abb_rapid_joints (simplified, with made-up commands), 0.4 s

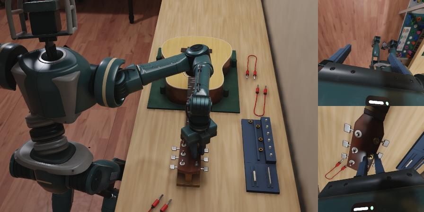R joints 107 55 67 113 -103 -94 146, -91 -561 112, 0 0 -100, 69 -73 0, 19. L joints -3 133 40 103 -38 106 -142, 308 281 344, 0 0 -100, 0 -100 0, 110. Torso joints 262. Base. Camera -1027 -720 1119, 73 23 -65, 28 -96 -2
T_ROB_R: MoveAbsJ [107.4,55.4,66.6,113.1,-102.6,-94.1,145.7], v10, fine, tool0;
T_ROB_R: g_MoveTo 19.1;
T_ROB_L: MoveAbsJ [-3.0,132.7,40.4,103.3,-37.9,105.5,-141.7], v10, fine, tool0;
T_ROB_L: g_MoveTo 110.0;
Set_torso [262.3];
Set_base [0.0,0.0,0.0];

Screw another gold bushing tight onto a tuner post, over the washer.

T_ROB_R: MoveAbsJ [108.7,54.8,66.1,113.2,-103.1,-93.2,130.0], v20, fine, tool0;
Set_base [0.0,-0.2,0.0];
